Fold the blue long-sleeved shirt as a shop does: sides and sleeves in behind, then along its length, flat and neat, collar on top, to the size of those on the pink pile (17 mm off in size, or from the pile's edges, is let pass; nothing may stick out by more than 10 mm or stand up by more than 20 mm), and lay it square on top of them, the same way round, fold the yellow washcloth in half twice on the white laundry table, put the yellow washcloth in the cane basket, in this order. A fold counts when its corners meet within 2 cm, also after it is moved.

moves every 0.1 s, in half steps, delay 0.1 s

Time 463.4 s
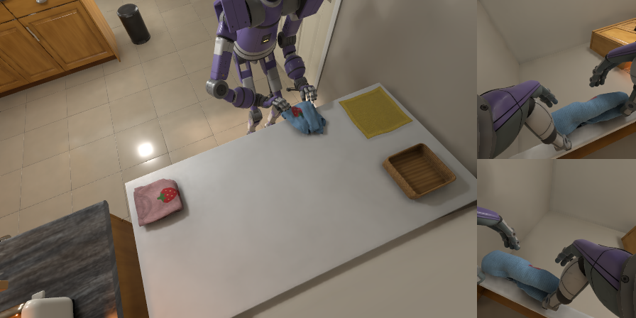C562 R538749453567519429508402481070t515507625i521591626m504592625r488593622e449718472 L568751466504520402492598519077t515498625i521406626m504406625r488407622e549735580

Rt500498499i500500499 L501500492
Rt500501499i500498499m500495500r500495500 Li500504500m500505500r500505500
R498502501t500502500i500497500 Lt500496500i500503500m500503500r500504500
R500504500t500504500i500496500m500495500r500495500 Lt500496500i500503500m500505500r500505500
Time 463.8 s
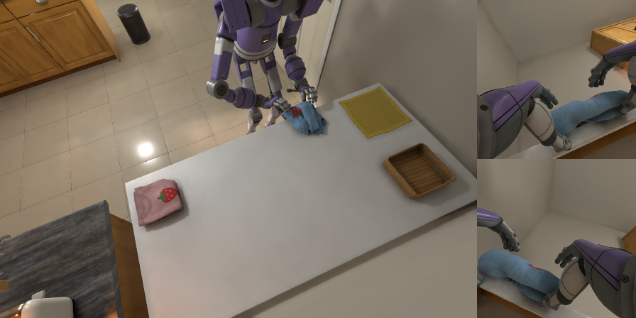C562 R539749452567519429508402481067t515506625i521589626m504587625r488588622e449718471 L568751465504520402492598519070t515496625i521411626m504412625r488412622e549736580

R500504500t500504500i500495500 L498502501t500496500i500503500
R500504500t500504500i500496500m500495500r500495500 Lt500496500i500503500m500505500r500505500
R500504503t500504500i500495500 L501502502t500496500i500503500
R500504503t500504500i500495500m500495500r500495500 Lt500496500i500503500m500505500r500505500
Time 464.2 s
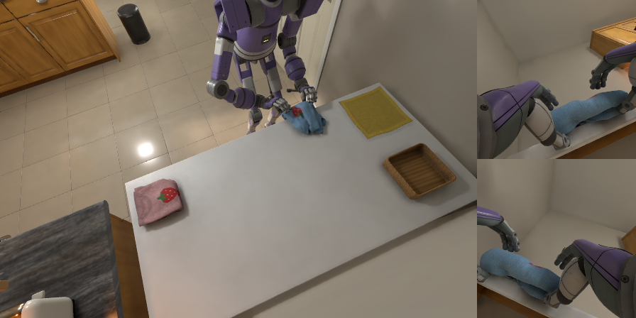C562 R539750452567519429508402481058t515510625i521584626m504582625r488583622e450718472 L568752465504520402492598519061t515492625i521414626m504417626r488417622e548736580

R500504500t500504500i500495500 Lt500496500i500504500
R500504500t500504500i500495500m500495500r500495500 L498500501t500496500i500507500m500505500r500505500
Rt500504500i500496500 L498502501t500496500i500504500m500504500
R500502503t500504500i500495500m500495500r500495500 Lt500496500i500504500m500505500r500505500
